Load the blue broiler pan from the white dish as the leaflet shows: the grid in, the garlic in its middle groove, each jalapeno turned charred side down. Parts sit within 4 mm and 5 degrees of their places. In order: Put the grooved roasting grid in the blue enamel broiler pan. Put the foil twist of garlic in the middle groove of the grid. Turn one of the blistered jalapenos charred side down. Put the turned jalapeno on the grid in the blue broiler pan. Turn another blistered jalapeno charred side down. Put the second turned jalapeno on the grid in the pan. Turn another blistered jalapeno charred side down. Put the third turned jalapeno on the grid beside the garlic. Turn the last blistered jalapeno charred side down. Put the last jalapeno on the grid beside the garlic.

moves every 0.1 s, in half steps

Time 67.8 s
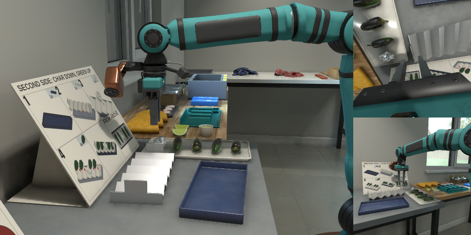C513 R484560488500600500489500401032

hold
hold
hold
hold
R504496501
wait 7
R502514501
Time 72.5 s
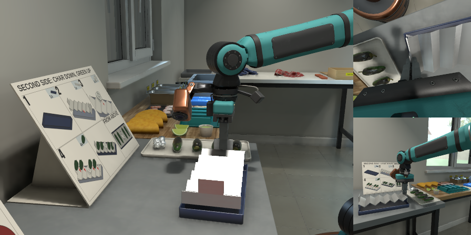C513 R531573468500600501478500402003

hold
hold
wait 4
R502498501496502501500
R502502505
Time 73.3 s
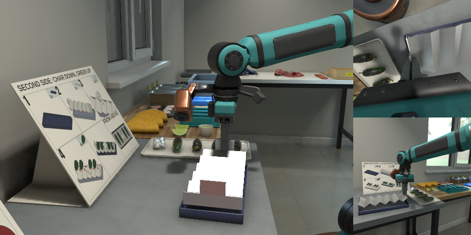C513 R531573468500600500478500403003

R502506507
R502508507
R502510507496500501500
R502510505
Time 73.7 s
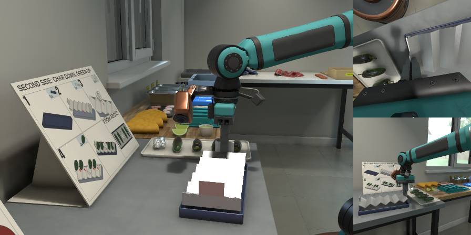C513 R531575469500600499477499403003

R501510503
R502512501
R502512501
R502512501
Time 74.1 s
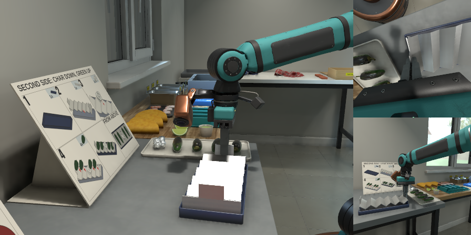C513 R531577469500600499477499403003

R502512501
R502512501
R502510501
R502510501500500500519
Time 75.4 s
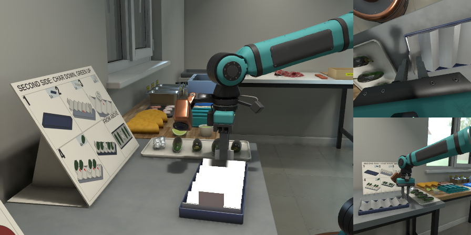C513 R531579470500600499477499403022

R502464501
R499458504500496500530
R489460513500486500500
R479466524500472500500
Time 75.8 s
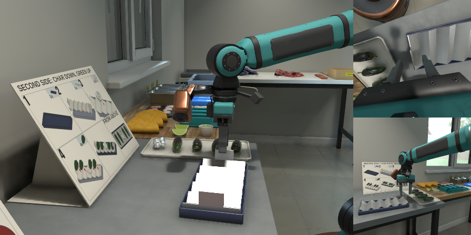C513 R530573471500600499481499402052

R462474542500454500500
R448482556500436500500
R435490568500422500500
R428494576500412500500
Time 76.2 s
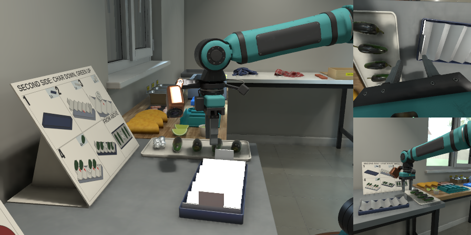C513 R522571479501600499516499401052

R424498581500408500500
R424498583500404500500
R421498585501404503500
R421498585501404503500
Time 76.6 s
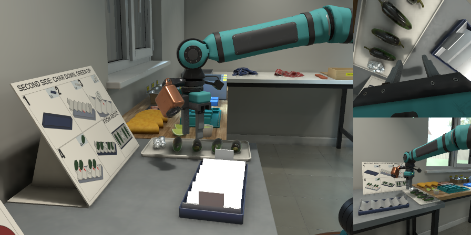C513 R509571492501600499563499422052

R421498585501404503500
R421498585502404501500
R424498583502404501500
R424498581502406501500
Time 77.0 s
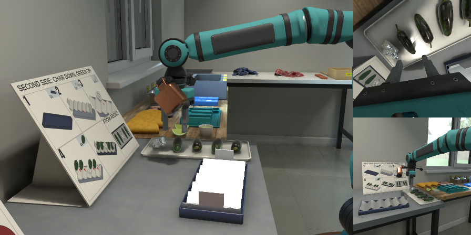C513 R497571506501600500594499465052

R431498575500414500500
R439498565500424500500
R452500551500442500500
R466500537502458501500
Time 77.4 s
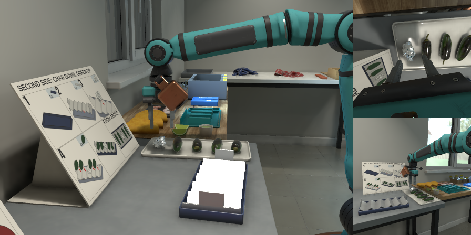C513 R487571516501600499600499504052

R480498521502476501500
hold
hold
hold
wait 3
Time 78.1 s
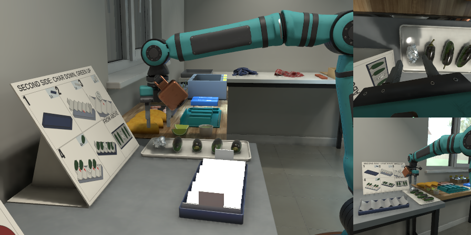C513 R485571518501600500599499512052

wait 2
R503514499
R503534499499498502497
R503558499
R503570499
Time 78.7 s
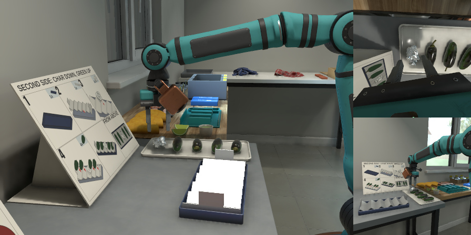C513 R485575518500600500599500512049

R503562499
R503546499
R503524499
hold
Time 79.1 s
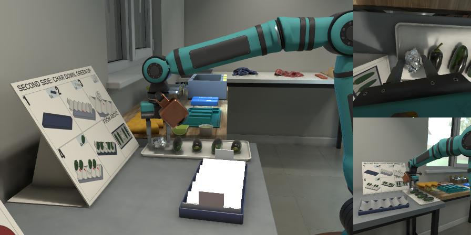C513 R485584517500600500599500512049

hold
R503498499500500500497
R503498499500500500496
hold
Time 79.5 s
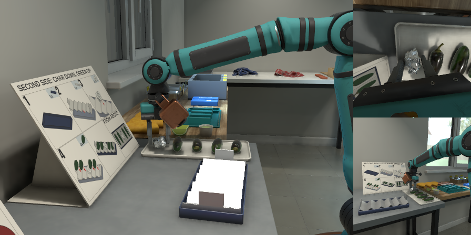C513 R485585517500600500599500512045

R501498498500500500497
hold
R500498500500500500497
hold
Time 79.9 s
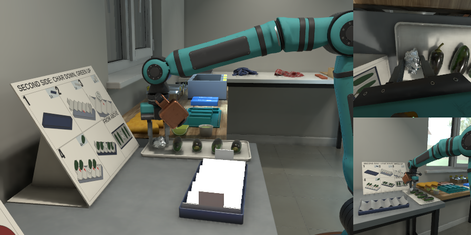C513 R485585517500600500599500512040

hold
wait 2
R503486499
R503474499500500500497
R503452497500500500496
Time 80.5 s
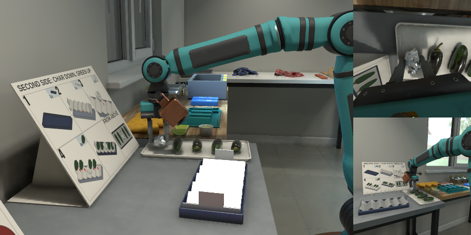C513 R485583517500600500599500512039

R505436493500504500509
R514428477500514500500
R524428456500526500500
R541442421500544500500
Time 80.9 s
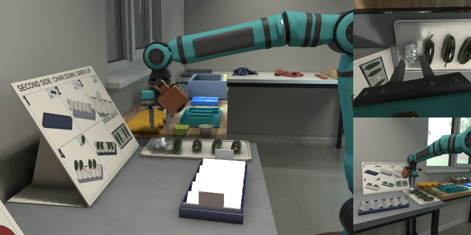C513 R487572513500600500600500504038

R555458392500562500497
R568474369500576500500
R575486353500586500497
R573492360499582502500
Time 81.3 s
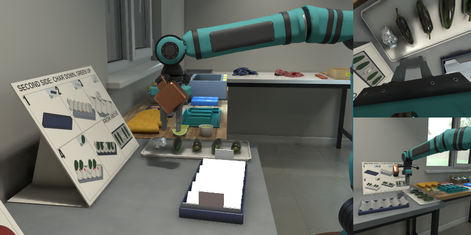C513 R497568493500600500593500463033

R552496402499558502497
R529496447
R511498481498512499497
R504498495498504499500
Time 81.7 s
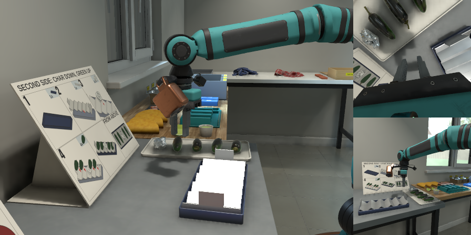C513 R502568484500600500584500446027

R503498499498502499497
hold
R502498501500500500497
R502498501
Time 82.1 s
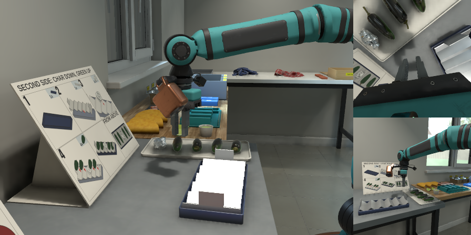C513 R502568484500600500584500446021

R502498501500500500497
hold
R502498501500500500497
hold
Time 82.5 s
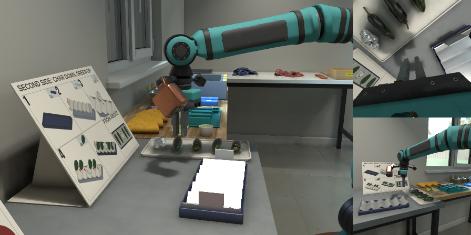C513 R502568484500600500584500446015

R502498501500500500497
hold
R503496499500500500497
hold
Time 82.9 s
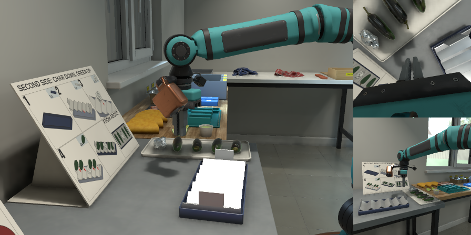C513 R502568484500600500584500446007

R502498501500500500497
R502498501
R502498501500500500540
R497498508499496502540
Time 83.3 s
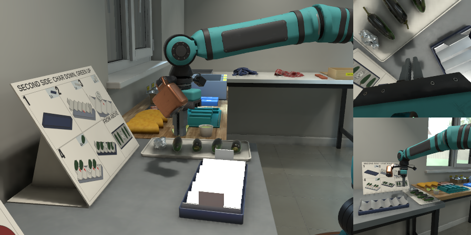C513 R502568484500600500584500446018

R491498518499490502540
R482502540500476500523
R471504564500462500500
R457506591500446500500
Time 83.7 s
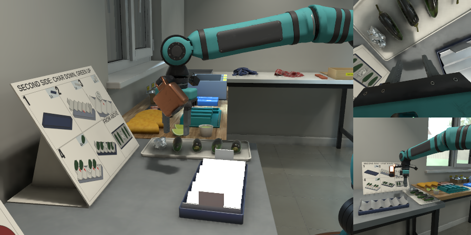C513 R499568490500600500591500458052

R445508614500434500500
R442508622500430500500
R444508616500434500500
R456506595500444500500
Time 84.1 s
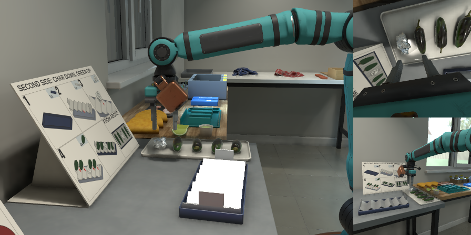C513 R490570508500600499600500494052

R468504572502458501500
R480502546502472501500
hold
hold
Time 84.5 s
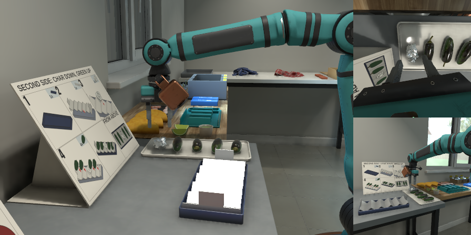C513 R486571516500600499600500509052

hold
R502498501
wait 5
R503508499
R501520498500502500500
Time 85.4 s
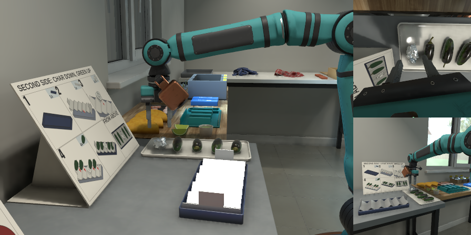C513 R486571516500600500600500510052

R501540498
R501554498500504500497
R501558498499502502496
R503554499
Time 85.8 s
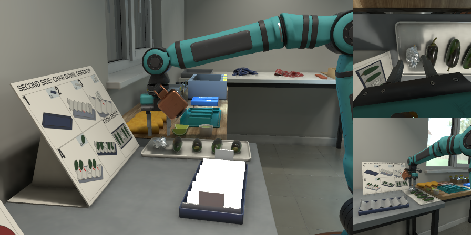C513 R486579516500600499600500508048

R503540499
R503526499
R502514501
R502504501
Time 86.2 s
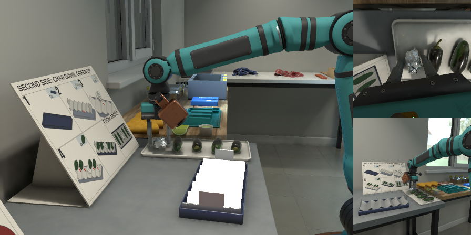C513 R486584516500600499600500508048

hold
R503498499500500500497
R503498499502500501496
hold
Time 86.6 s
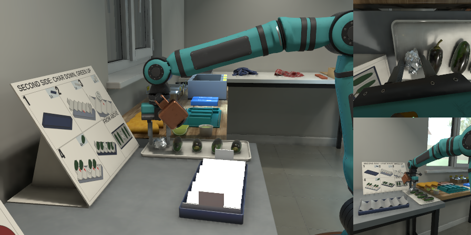C513 R486585516500600499600500508044

R503498499500500500497
hold
R500498500500500500497
hold
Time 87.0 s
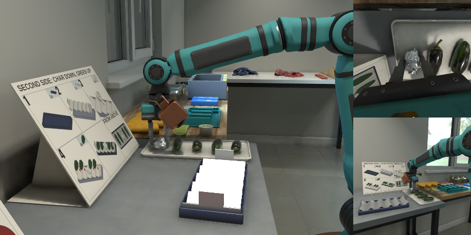C513 R486585516500600499600500508040

hold
R503496499
hold
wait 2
R503488499
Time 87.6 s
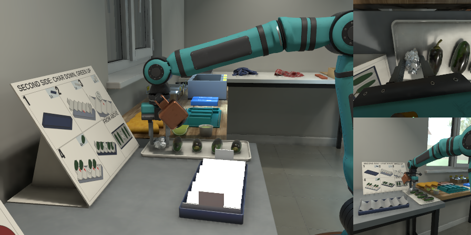C513 R486584516500600500600500508039

R503476499
R503454499
R504438495500504500500
R512428479500514500500
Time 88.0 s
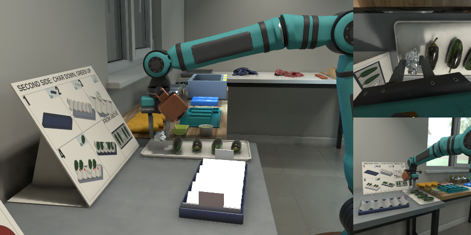C513 R486578516500600500600500507039

R522428457500526500500
R537440424500544500500
R554458396500560500500
R567474371500574500500
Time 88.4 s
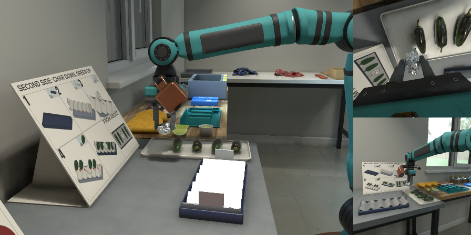C513 R492569504500600500598500482039

R575486355500584500500
R579490348498590499500
R581494344498592499500
R581496342498592499500
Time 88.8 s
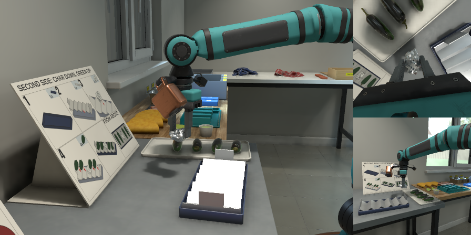C513 R504568480500600501579500438039

R581496342497592501500
R581500342497592501500
R581502344497592501500
R577506355498586499500
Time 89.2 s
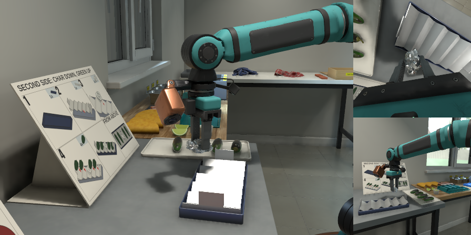C513 R516568455500600501539501408039

R567508371498576499500
R552506400498558499500
R538506429498542499500
R523504459
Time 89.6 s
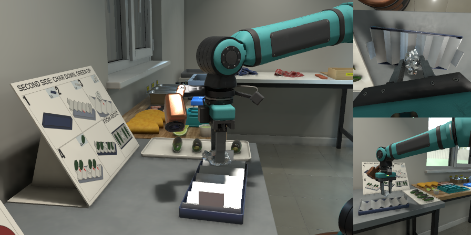C513 R524569439500600500508500400039

R513502481498512499500
R506498494
hold
hold
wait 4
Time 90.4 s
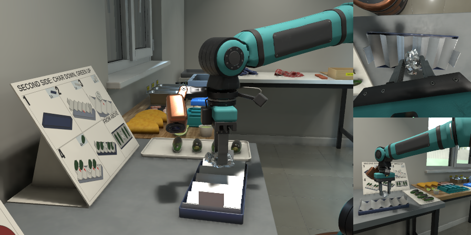C513 R525570438500600500505500400039

R502508501
R501518503499500502500
R503534503
R503544503
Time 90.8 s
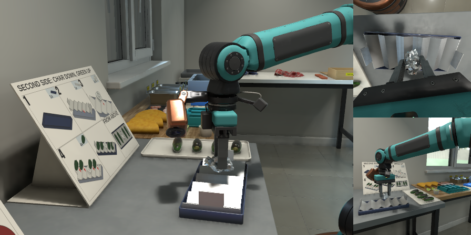C513 R525573438500600500505500400039

R503546503
R501538503
R502526501
R502514501
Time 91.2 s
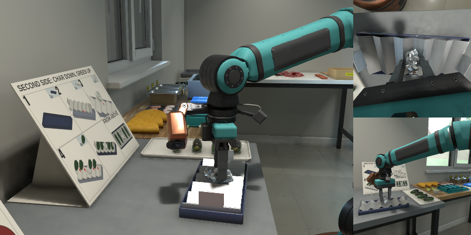C513 R525579438500600500505500400039

R502506501
hold
hold
hold
hold
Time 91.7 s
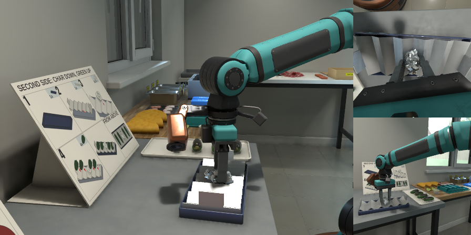C513 R525580438500600500505500400039

R502498501500502500509
hold
hold
hold
R501492503
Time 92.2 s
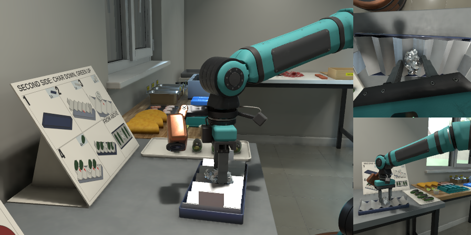C513 R525580438500600500504500400048

R501486503
R501476503
R502468501
R502460505500502500500
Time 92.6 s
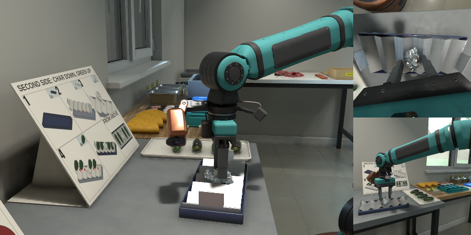C513 R525577438500600500504500400048

R507456511500508500492
R511458529500522500500
R517464548500538500500
R525474574500558500500
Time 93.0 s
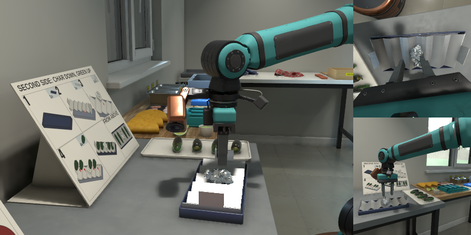C513 R526571443500600500491500400040

R532484596500576500500
R536490615502590501500
R539496622502598501500
R540498627502602501500
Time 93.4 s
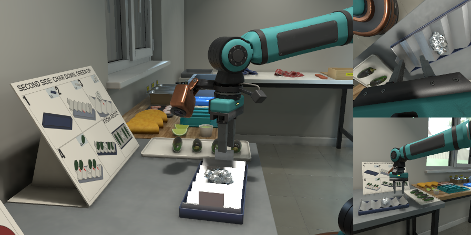C513 R531570460499600500445499416040

R542498627502602501500
R541498629503602499500
R541498629501602498500
R541500629501602498500
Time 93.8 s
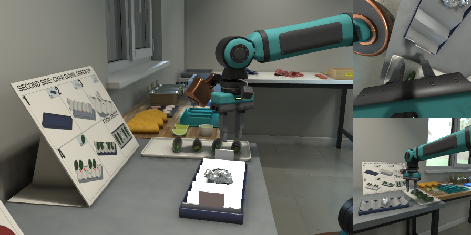C513 R538569480500600499409499459040

R542500627503602499500
R539500618503596499500
R535498606503584499500
R528498582503566499500
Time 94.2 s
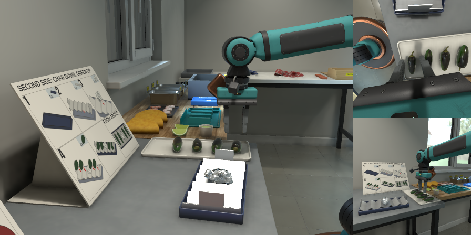C513 R543570498500600499400500509040

R519498560502548501500
R513498534
R507498517502514501500
hold
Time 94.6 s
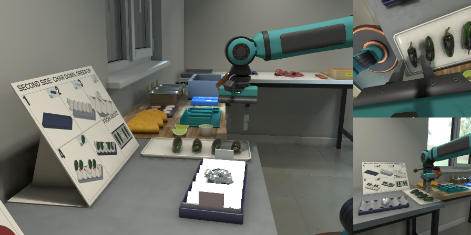C513 R545570504500600500403500525040

hold
hold
hold
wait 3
R502510494515500505500
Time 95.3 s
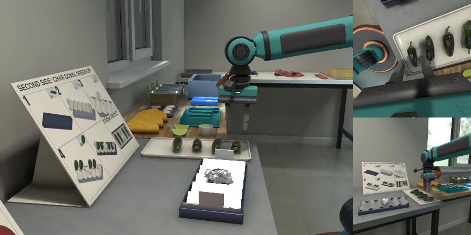C513 R545570504500600501403500525040

R503522491532502511500
R503534484552506521500
R504542478563508525500
R502548482563510526500
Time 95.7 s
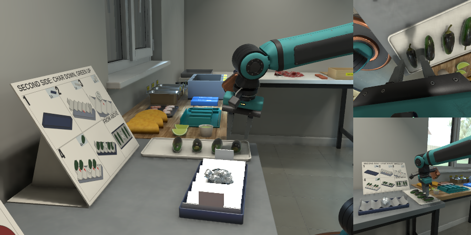C513 R546575502491596528405484526040

R499554491553508523500
R495552502538506518500
R495542509
R497528509509502505497
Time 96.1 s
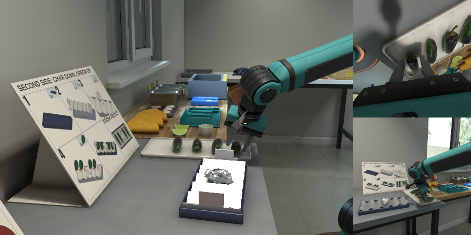C513 R545583502484587547408470524040

R502514507504502501496
hold
R502500501500500500497
hold
